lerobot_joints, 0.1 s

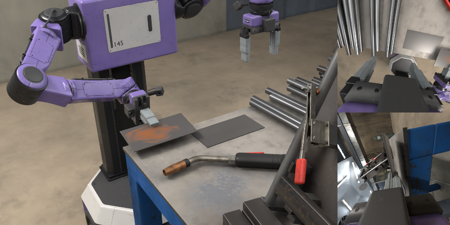R joints 74 37 59 133 -70 128 -24, 444 -94 38, 99 0 -16, -16 0 -99, 3. L joints 151 38 31 102 -22 -88 59, 493 250 194, 0 0 -100, 0 -100 0, 94. Torso joints 583. Camera 1442 -517 633, -80 38 -46, 46 89 -7
{"right_j1.pos": 74.2, "right_j2.pos": 36.6, "right_j3.pos": 58.9, "right_j4.pos": 132.8, "right_j5.pos": -70.1, "right_j6.pos": 128.2, "right_j7.pos": -24.3, "right_grip.pos": 3, "left_j1.pos": 151.0, "left_j2.pos": 38.0, "left_j3.pos": 31.5, "left_j4.pos": 102.0, "left_j5.pos": -21.8, "left_j6.pos": -88.4, "left_j7.pos": 59.4, "left_grip.pos": 100, "t1.pos": 583.2}

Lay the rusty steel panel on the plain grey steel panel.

{"right_j1.pos": 74.4, "right_j2.pos": 26.6, "right_j3.pos": 70.2, "right_j4.pos": 127.1, "right_j5.pos": -52.8, "right_j6.pos": 126.2, "right_j7.pos": -28.1, "right_grip.pos": 1, "left_j1.pos": 151.2, "left_j2.pos": 38.1, "left_j3.pos": 31.5, "left_j4.pos": 102.1, "left_j5.pos": -21.9, "left_j6.pos": -88.4, "left_j7.pos": 59.5, "left_grip.pos": 100, "t1.pos": 583.3}
